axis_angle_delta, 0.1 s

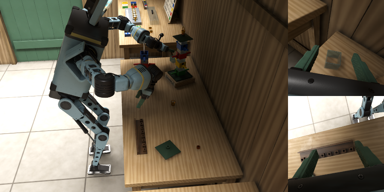R 342 -393 974, -44 1 -90, 1 100 0, 80. L 650 369 885, 78 38 -50, 44 -90 1, 72. Base. Camera 287 -1628 1968, 6 79 -61, 100 -8 -1

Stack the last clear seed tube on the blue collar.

right position: 0.0 0.0 0.0
left position: 0.7 0.0 -3.0; rotation: 0.62 -0.79 0.01 0.7
base: 0.0 0.0 0.0
